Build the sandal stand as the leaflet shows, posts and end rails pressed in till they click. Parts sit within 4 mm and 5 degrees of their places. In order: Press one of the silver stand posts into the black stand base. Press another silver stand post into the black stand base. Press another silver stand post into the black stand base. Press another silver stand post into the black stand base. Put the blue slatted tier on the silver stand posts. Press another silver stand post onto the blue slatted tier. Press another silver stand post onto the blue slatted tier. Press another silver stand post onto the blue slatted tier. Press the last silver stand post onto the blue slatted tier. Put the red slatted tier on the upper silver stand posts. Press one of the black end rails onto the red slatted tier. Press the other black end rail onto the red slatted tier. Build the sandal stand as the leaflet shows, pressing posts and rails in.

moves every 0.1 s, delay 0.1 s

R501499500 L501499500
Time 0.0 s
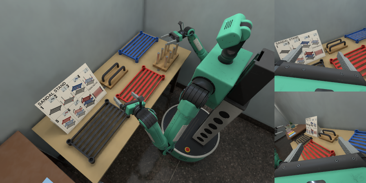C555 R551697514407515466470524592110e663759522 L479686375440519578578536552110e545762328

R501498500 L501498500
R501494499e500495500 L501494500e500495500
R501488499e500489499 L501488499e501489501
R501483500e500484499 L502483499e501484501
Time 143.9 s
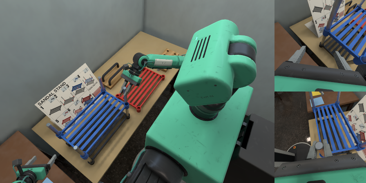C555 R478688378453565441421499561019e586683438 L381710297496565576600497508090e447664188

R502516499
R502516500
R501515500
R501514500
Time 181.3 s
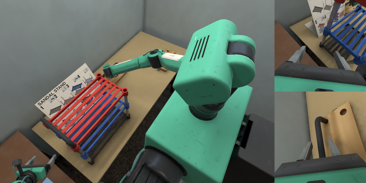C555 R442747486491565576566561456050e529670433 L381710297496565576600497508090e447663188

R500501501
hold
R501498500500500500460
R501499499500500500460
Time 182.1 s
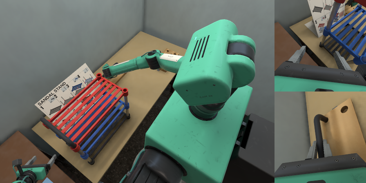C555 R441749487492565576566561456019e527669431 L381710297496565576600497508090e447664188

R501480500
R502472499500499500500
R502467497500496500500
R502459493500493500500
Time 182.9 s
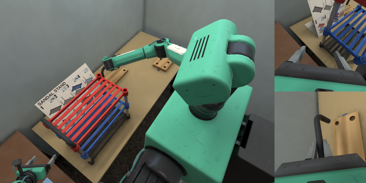C555 R441722483480564574572561467018e541657446 L381710297496565576600497508090e447663188

R502448486500487500500e520474515
R502449486499487500500e519476513
R502448487499487500500e518477511
R502448486500487500500e516478509
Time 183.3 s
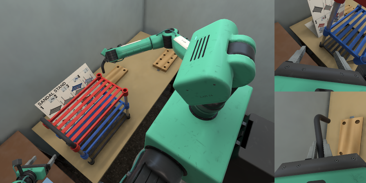C555 R442700476466565568577561481018e551645453 L381710297496565576600497508090e447664188

R502448486500487501500e515476508
R502448486500487501500e515476507
R502449485500487500500e513479505
R503451482500486500500e512479504
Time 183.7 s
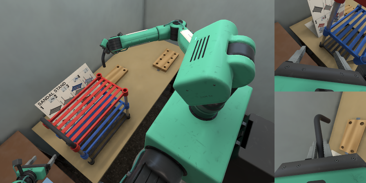C555 R442677470453565560579561496018e559634457 L381710297496565576600497508090e447664188

R504455478500485500500
R506465470500483500500
R508477463500482500500
R509489458500482500500
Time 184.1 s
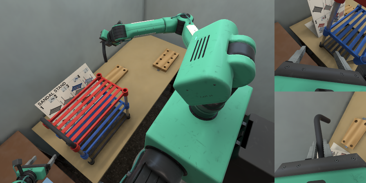C555 R443659460441565548578561515018e566627459 L381710297496565576600497508090e447664188

R510495456499482501500
R511499454499482501500e513499501
R511500454500482500500e510498501
R511500453500482500500e505497500
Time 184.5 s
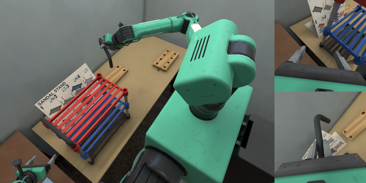C555 R447656441429564530571561535018e572626459 L381710297496565576600497508090e447664188

R511499452499482500500
R513499449499482500500
R514499447500483500500
R514500447500484500500
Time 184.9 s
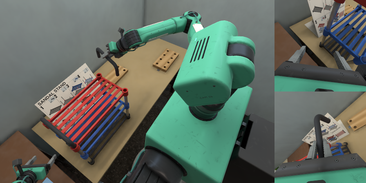C555 R452656420424565509559561553018e575625459 L381710297496565576600497508090e447664188

R513499450500486500500e490499499
R511499460500490500500e491499500
R508499473499494500500e491499499
R505500487499496500500
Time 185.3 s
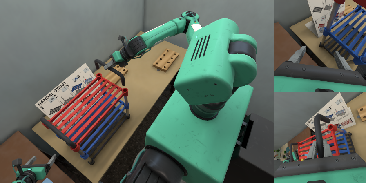C555 R457656399424564494547561564018e571625459 L381710297496565576600497508090e447663188

hold
R501499500500500500500
hold
hold
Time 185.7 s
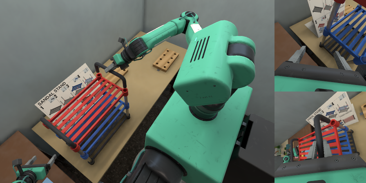C555 R458656395424565491545561565018e571625459 L381710297496565576600497508090e447664188

R501507501
R501514501
R501515501500501500500
R501512500
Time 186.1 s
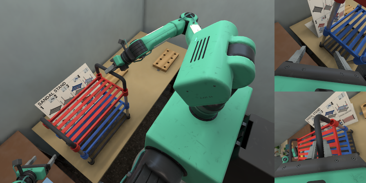C555 R457659395424565492545561565018e571627459 L381710297496565576600497508090e447664188

R501511500501500500500
R501510500
R502512500500500500500
R502514500e501505500
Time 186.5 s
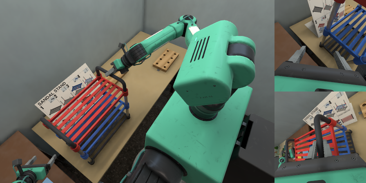C555 R457664395424565493546561565019e570630459 L381710297496565576600497508090e447664188

R501514500
R502512500
R502513500
R501512500
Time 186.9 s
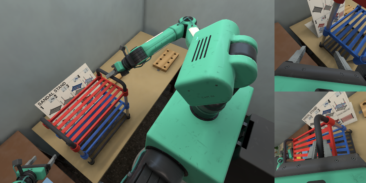C555 R457668395423564493545561565019e571632459 L382710297496565576600497508090e447664188

R501507500
R501501500
R501496500
R501492500
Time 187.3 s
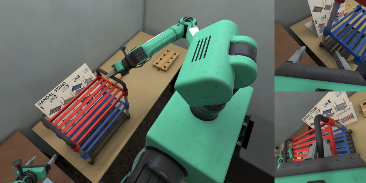C555 R457668396423564493545562565019e571632459 L381710297496565576600497508090e447664189

R502491499
hold
hold
hold
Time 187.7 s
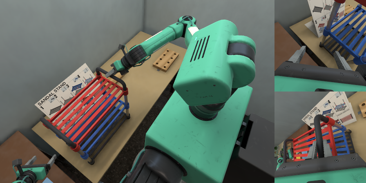C555 R457666395425565493546560565018e570631459 L381710297496565576600497508090e447664188

R502502500
R502506500499500500532
R502505500499500500500
hold
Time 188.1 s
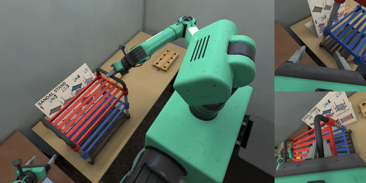C555 R457667395424565493546560565027e570632459 L381710297496565576600497508090e447664188

hold
R502498501
R506491505e508491502
R511482509e513486501
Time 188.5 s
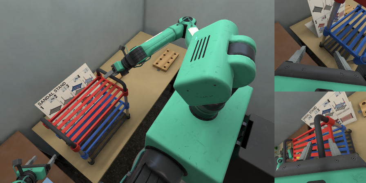C555 R457668396424565493546561565050e571632459 L381710297496565576600497508090e447664188

R514475511e519485502
R513469511e517482501
R509459507
R504450503
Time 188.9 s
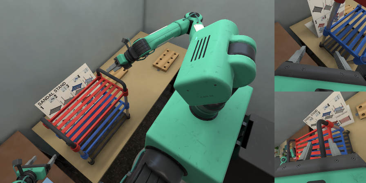C555 R462658400424565493546561565050e578625460 L381710297496565576600497508090e447664188

R501448500
R500450499e494476499
R501459500
R502472500
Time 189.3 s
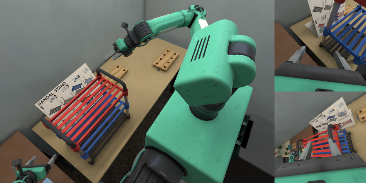C555 R463636401424565492546561565050e578615459 L381710297496565576600497508090e447664188

R501486500
hold
hold
R502500500
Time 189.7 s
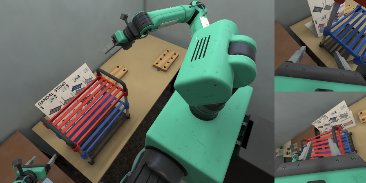C555 R462628401424565492546561565050e577612459 L381710297496565576600497508090e447664188

hold
R502499500
hold
R502500501
hold
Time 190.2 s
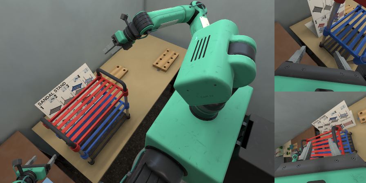C555 R463628401424565492546561565050e577612459 L381710297496565576600497508090e447664188

hold
hold
hold
hold
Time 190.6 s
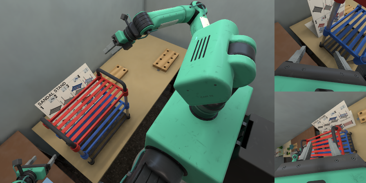C555 R463628401424565492546561565050e577612459 L381710297496565576600497508090e447664188

hold
hold
hold
hold
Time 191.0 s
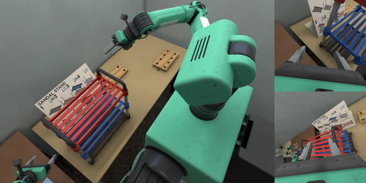C555 R463628401424565492546561565050e577612459 L381710297496565576600497508090e447664188

done
